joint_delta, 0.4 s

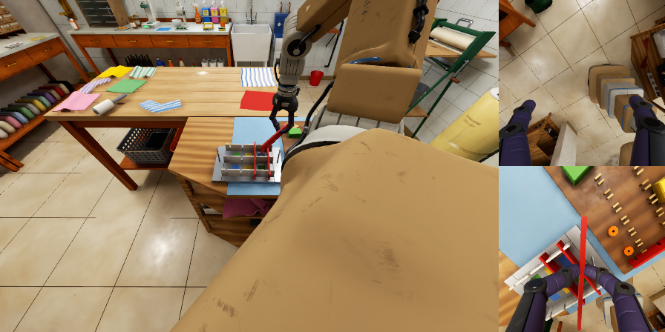R joints -5 133 -39 114 -34 25 -57, 211 -577 160, -1 0 -100, -98 18 1, 0, tips 0 -8 145, 0 8 146. L joints -18 147 36 110 -69 49 -122, 330 335 340, 0 0 -100, 0 -100 0, 126, tips 0 75 146, 0 -74 147. Torso joints 580. Base. Head -60 50. Camera 54 -68 565, 32 -55 -77, -87 -50 0

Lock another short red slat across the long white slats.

R327510756479469496383500t500520488i500470480 L501499500501499501500500 B500500500
